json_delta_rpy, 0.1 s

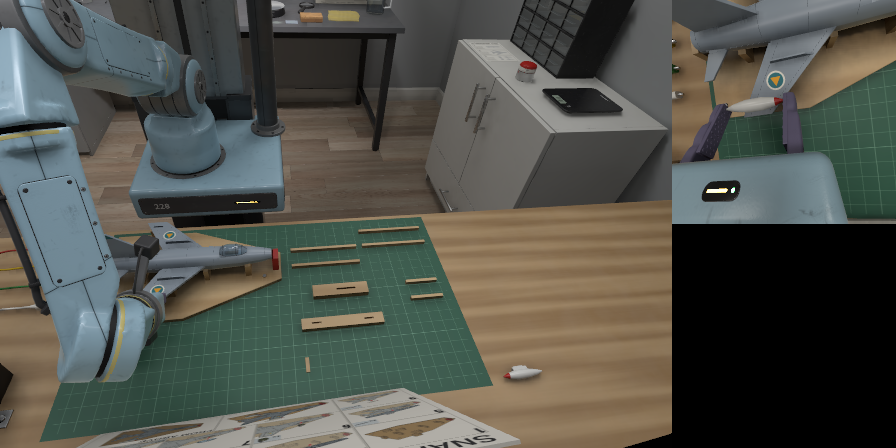R 471 5 60, -73 -2 -68, -2 100 0, 65. Base. Camera 852 205 583, -70 14 -70, 14 99 6

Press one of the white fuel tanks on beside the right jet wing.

{"arm": {"position": {"x": 0.0, "y": 0.0, "z": 1.0}, "grip": 0.76}}
